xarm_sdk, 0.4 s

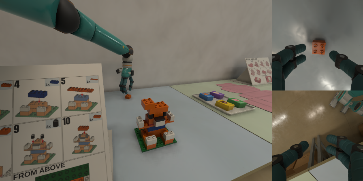R 333 -238 215, -1 0 -100, -52 86 1, 34, tips 0 -26 145, 12 25 147, -12 24 146. L 529 497 59, -4 0 -100, 96 27 -4, 44, tips 0 31 145, 12 -30 147, -12 -30 147. Base. Head 45 23. Camera 174 65 291, 65 65 -39, 70 -71 0
right.set_servo_cartesian([333.0, -238.0, 215.4, 179.7, -0.8, -149.0])
right.set_gripper_position(226)
right.move_thumb(0.0, -26.2, 145.4)
right.move_index(11.5, 24.8, 146.9)
right.move_middle(-11.5, 24.1, 146.1)
left.set_servo_cartesian([529.5, 497.3, 59.3, -177.7, -0.5, 105.8])
left.set_gripper_position(299)
left.move_thumb(0.0, 31.3, 145.0)
left.move_index(11.5, -30.1, 146.7)
left.move_middle(-11.5, -30.2, 146.5)
base.move(0.0, 0.0, 0.0)
head.move(44.7, 22.9)

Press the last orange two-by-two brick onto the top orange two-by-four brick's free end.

right.set_servo_cartesian([332.6, -237.3, 215.6, 179.7, -0.7, -149.0])
right.set_gripper_position(228)
right.move_thumb(0.0, -26.7, 145.1)
right.move_index(11.5, 24.9, 146.8)
right.move_middle(-11.5, 23.6, 146.4)
left.set_servo_cartesian([530.5, 496.5, 49.4, -177.7, -0.4, 105.8])
left.set_gripper_position(300)
left.move_thumb(0.0, 31.5, 145.0)
left.move_index(11.5, -30.2, 146.6)
left.move_middle(-11.5, -30.0, 146.5)
base.move(0.1, 0.0, 0.0)
head.move(44.6, 22.9)
